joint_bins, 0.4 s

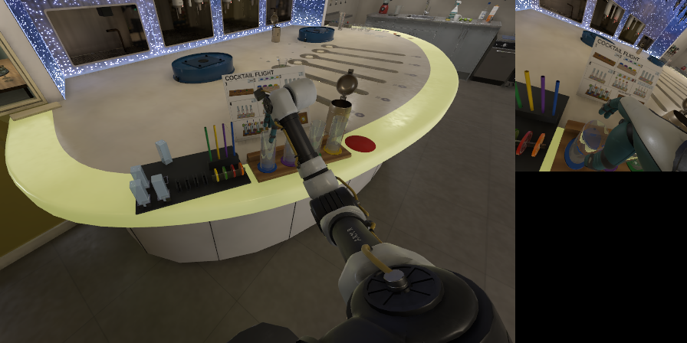R joints 41 36 86 26 -85 28, 587 -480 182, 16 15 -97, 87 -50 7, 77, tips 15 1 125, 24 93 126, 6 93 126, -10 40 65, -22 39 57. Torso joints 405. Base. Head -35 41. Camera 65 -55 595, 60 -43 -67, -58 -81 0

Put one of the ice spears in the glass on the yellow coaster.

127 121 147 135 116 141 203 128 128 128 128 128 128 128 128 128 128 128 128 129 128 130 128 128 128 128 128 128
